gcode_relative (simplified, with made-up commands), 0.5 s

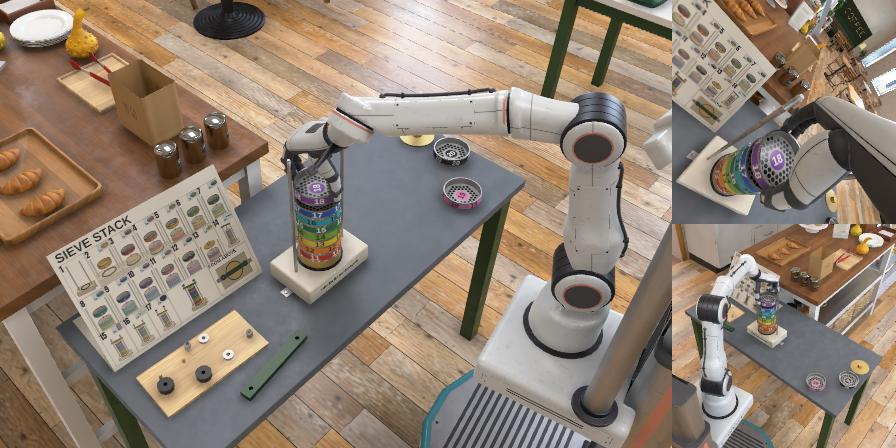R 645 91 288, -4 -16 -99, 98 -20 0, 98, tips 21 7 177, 34 126 178, 9 127 178, -14 61 80, -31 60 72. Base. Camera 7 1006 1303, 38 -59 -72, -84 -54 0

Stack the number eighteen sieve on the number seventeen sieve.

G91 G1 X0.0 Y0.3 Z-15.7 A0.0 B0.0 C0.0 S83.6
